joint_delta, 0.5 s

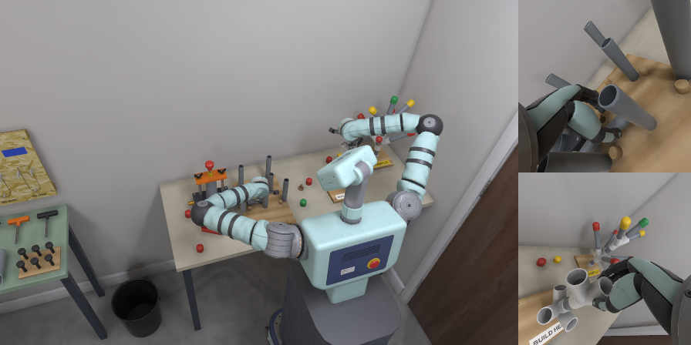R joints 138 68 -118 117 124 -112 163, 486 -264 283, 2 -6 -100, 48 -88 6, 22, tips 9 23 104, 22 58 105, 5 56 105. L joints 70 63 -73 118 61 -79 100, 512 171 61, 0 -1 -100, -100 7 0, 39, tips 13 -14 104, 20 -65 106, 6 -66 105. Torso joints 208. Base. Camera -575 557 1417, 65 -24 -72, -31 -95 3

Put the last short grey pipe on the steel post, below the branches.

R501500500500501499500485t503520494i498491498m500489496 L483487494482472515490501t500501500i500500500m500500500 B500500500
